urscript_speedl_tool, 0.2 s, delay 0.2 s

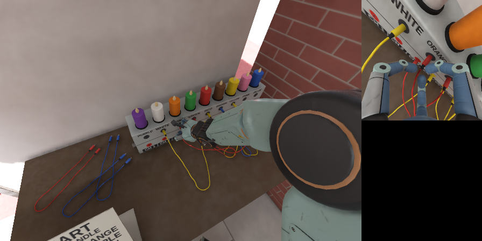R 9 586 416, -36 74 57, 73 -16 66, 19, tips 0 -19 133, 14 8 132, -15 9 132. Base. Head 30 51. Camera 714, 0 78 63, 100 0 0

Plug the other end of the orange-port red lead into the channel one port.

speedl(in_tool([-0.043, 0.074, -0.114, -0.15, -0.04, 0.13]), a=5)
rq_move(212)
set_thumb([0.000, 0.000, 0.000])
set_index([0.000, 0.000, 0.000])
set_middle([0.000, 0.000, 0.000])
set_base([0.000, 0.000, 0.00])
set_head([0.00, 0.00])
